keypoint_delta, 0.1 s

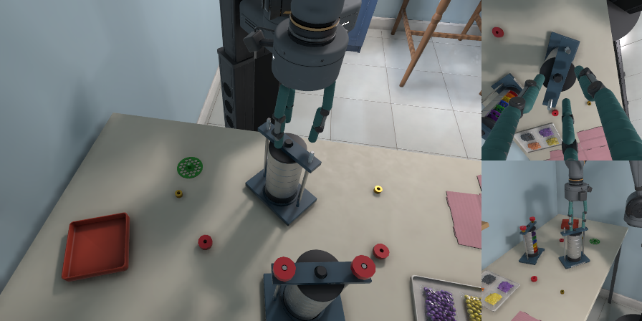R 89 427 377, -1 100 0, -19 0 98, 60. Base. Camera 657, -2 81 59, 100 2 0

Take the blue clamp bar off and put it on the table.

R500520500500499499500499499 B500500500
